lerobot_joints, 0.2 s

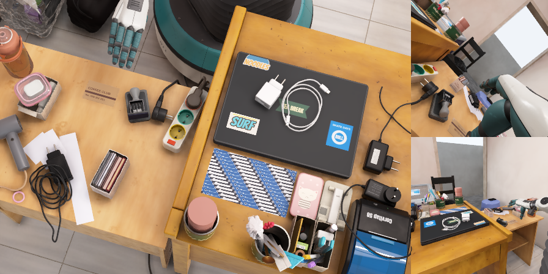R joints -58 60 114 -57 -66 124, 261 -490 132, 34 -47 -81, 72 -43 55, 96, tips 15 -12 123, 21 106 124, 4 106 125, -13 107 122, -28 104 102. Torso joints 223. Camera 923 -698 1447, -27 19 -94, 48 88 4
{"j1.pos": -57.7, "j2.pos": 60.2, "j3.pos": 114.0, "j4.pos": -56.6, "j5.pos": -66.4, "j6.pos": 124.4, "grip.pos": 100, "thumb_x.pos": 15.0, "thumb_y.pos": -12.1, "thumb_z.pos": 123.1, "index_x.pos": 21.1, "index_y.pos": 105.7, "index_z.pos": 124.2, "middle_x.pos": 4.0, "middle_y.pos": 106.4, "middle_z.pos": 125.3, "ring_x.pos": -12.5, "ring_y.pos": 106.7, "ring_z.pos": 121.6, "little_x.pos": -28.1, "little_y.pos": 104.4, "little_z.pos": 102.2, "t1.pos": 222.6}

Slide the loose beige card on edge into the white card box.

{"j1.pos": -55.2, "j2.pos": 52.7, "j3.pos": 106.6, "j4.pos": -63.9, "j5.pos": -60.2, "j6.pos": 131.2, "grip.pos": 100, "thumb_x.pos": 14.9, "thumb_y.pos": -12.0, "thumb_z.pos": 123.1, "index_x.pos": 21.1, "index_y.pos": 105.6, "index_z.pos": 124.3, "middle_x.pos": 3.9, "middle_y.pos": 106.3, "middle_z.pos": 125.3, "ring_x.pos": -12.6, "ring_y.pos": 106.7, "ring_z.pos": 121.6, "little_x.pos": -28.2, "little_y.pos": 104.3, "little_z.pos": 102.2, "t1.pos": 222.6}
